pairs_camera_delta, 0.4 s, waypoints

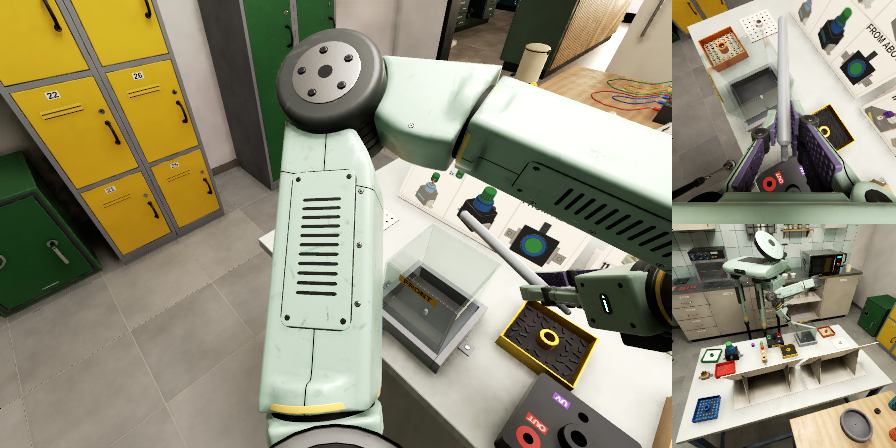R 268 87 413, -15 18 97, 97 -16 18, 14. Base. Head 0 44. Camera 557, 0 -73 -69

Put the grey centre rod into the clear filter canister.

position x=+70 y=-15 z=-42 rotation rx=-18.9 ry=+4.5 rz=-1.7 grip=-14
